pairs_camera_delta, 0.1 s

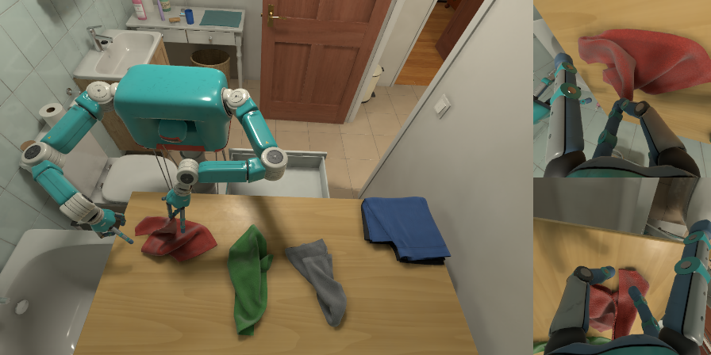R -575 197 993, 7 49 87, 59 -72 36, 31, tips 0 -22 123, 96 0 109, 0 22 123, -96 0 108. L -351 139 966, -43 74 52, 68 -12 73, 0, tips 0 2 123, 83 0 119, 0 -5 127, -83 0 119. Base. Camera 1881, 4 -57 -82

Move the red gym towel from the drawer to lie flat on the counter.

R: position x=+19 y=+7 z=+18 rotation rx=-0.7 ry=-1.2 rz=+3.8 grip=-1 thumb thumb_x=+0 thumb_y=+0 thumb_z=+0 index index_x=+0 index_y=+0 index_z=+0 middle middle_x=+0 middle_y=+0 middle_z=+0 ring ring_x=+0 ring_y=+0 ring_z=+0 | L: thumb thumb_x=+0 thumb_y=-23 thumb_z=-18 index index_x=+1 index_y=+0 index_z=-2 middle middle_x=+0 middle_y=+40 middle_z=-32 ring ring_x=-2 ring_y=+0 ring_z=-1 | base forward=+0 left=+0 turn_left=+0.0
